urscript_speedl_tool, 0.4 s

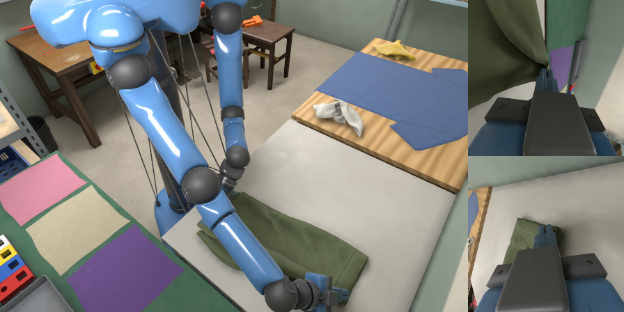R 260 847 295, 79 58 20, -13 49 -86, 3. L -110 819 506, -45 57 -69, -51 -80 -32, 3. Base. Camera 1047, -2 72 69, 100 3 0

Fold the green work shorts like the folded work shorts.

speedl(in_tool([-0.019, 0.019, 0.012, -0.04, 0.00, 0.00]), a=5) # right
rq_move(255) # right
speedl(in_tool([-0.016, -0.041, 0.081, 0.09, 0.03, -0.03]), a=5) # left
rq_move(255) # left
set_base([0.000, 0.000, 0.000])
